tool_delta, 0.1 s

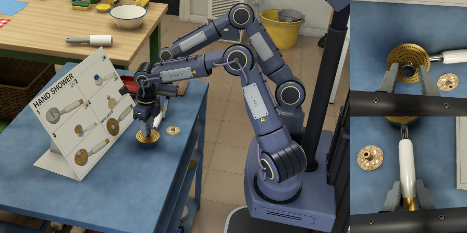R -48 1012 1408, -13 85 -52, -97 0 25, 26. L -87 971 1257, 0 100 0, 44 0 90, 35. Base. Camera 1030, 1 59 81, 100 -1 0

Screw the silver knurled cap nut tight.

R500500500500500500474 L500500501500500501465 B500500500
